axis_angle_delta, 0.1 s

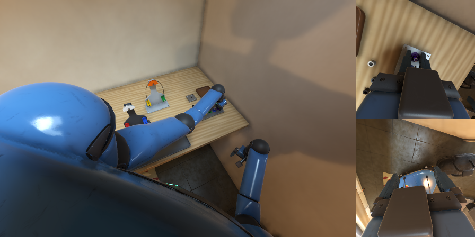R 490 -148 772, 5 1 -100, -17 -99 -2, 94. L 759 107 829, 36 -15 -92, -37 -93 0, 25. Camera 91 38 1545, 49 30 -82, 53 -85 0

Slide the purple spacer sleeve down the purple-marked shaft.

right position: 0.0 0.0 0.0
left position: 0.0 0.0 0.3; gripper: 2.5
